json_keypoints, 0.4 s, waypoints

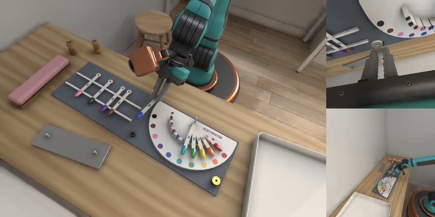R 563 -157 109, 52 -26 -81, 43 90 0, 11. Camera 959 -97 653, -55 -5 -84, -20 98 7
{"arm": {"points": [499.6, -125.8, 206.9, 555.8, -170.6, 109.5, 569.3, -142.5, 109.4]}}

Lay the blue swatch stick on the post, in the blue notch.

{"arm": {"points": [539.2, -14.2, 203.4, 594.8, -58.6, 105.8, 607.3, -34.5, 105.7]}}
